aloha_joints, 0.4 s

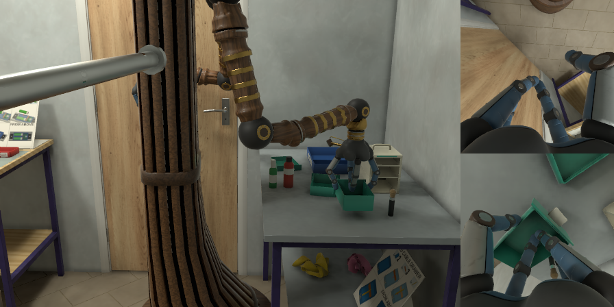R joints 52 11 -76 98 11 -100 31, 549 -117 892, 0 0 -100, 100 -8 0, 97, tips 0 -57 178, 6 0 182, 0 59 179, -6 0 182. L joints 74 36 91 115 -39 -109 -92, -284 537 1040, 0 0 -100, -5 -100 0, 150, tips 0 85 178, 8 0 181, 0 -85 179, -4 0 181. Torso joints 600. Base. Camera 44 -1639 1460, 4 96 -28, 100 -4 -1
[1.285, 0.632, 1.585, 2.005, -0.672, -1.909, -1.611, 0.77, 0.000, 0.085, 0.178, 0.008, 0.000, 0.181, 0.000, -0.085, 0.179, -0.004, 0.000, 0.181, 0.906, 0.200, -1.332, 1.706, 0.198, -1.749, 0.542, 0.50, 0.000, -0.057, 0.178, 0.006, 0.000, 0.182, 0.000, 0.059, 0.179, -0.006, 0.000, 0.182, 0.600, 0.000, 0.000, 0.000]

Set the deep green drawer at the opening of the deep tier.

[1.284, 0.632, 1.585, 2.006, -0.673, -1.909, -1.611, 0.77, 0.000, 0.085, 0.178, -0.044, 0.000, 0.135, 0.000, -0.085, 0.179, 0.046, 0.000, 0.135, 0.813, 0.300, -1.268, 1.878, 0.309, -1.955, 0.645, 0.42, 0.000, -0.021, 0.164, -0.047, 0.000, 0.136, 0.000, 0.008, 0.156, 0.047, 0.000, 0.136, 0.600, 0.000, 0.000, 0.000]
